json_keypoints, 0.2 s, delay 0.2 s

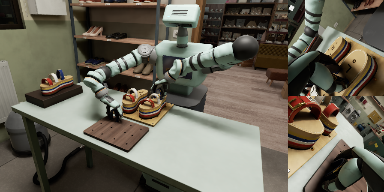R 547 -152 28, -4 1 -100, -1 100 1, 55, tips 13 6 105, 18 73 105, 4 74 105. L 317 -25 87, 9 -3 -100, 1 100 -3, 36, tips 12 -15 104, 18 -63 105, 3 -64 105. Base. Camera 1148 336 473, -81 -44 -40, -49 87 3
{"right": {"points": [551.7, -153.2, 147.6, 547.2, -189.2, 27.2, 546.2, -114.3, 28.2], "thumb": [12.7, 5.8, 104.6], "index": [17.9, 72.9, 105.2], "middle": [3.7, 73.5, 105.5]}, "left": {"points": [305.8, -21.3, 206.8, 317.5, 3.0, 86.6, 316.7, -52.8, 88.2], "thumb": [12.2, -15.0, 104.3], "index": [17.7, -63.2, 105.2], "middle": [3.5, -63.7, 105.0]}, "base": [0.0, 0.0, 0.000]}

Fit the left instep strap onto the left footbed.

{"right": {"points": [551.3, -152.7, 147.3, 546.9, -188.9, 27.0, 545.8, -113.6, 27.9], "thumb": [12.9, 5.4, 104.6], "index": [17.8, 73.1, 105.2], "middle": [3.7, 73.7, 105.5]}, "left": {"points": [305.5, -20.9, 194.8, 317.1, -3.8, 74.8, 316.5, -45.1, 76.0], "thumb": [14.5, -41.7, 96.3], "index": [17.1, -44.4, 100.3], "middle": [3.8, -53.2, 102.3]}, "base": [0.0, -0.1, 0.000]}
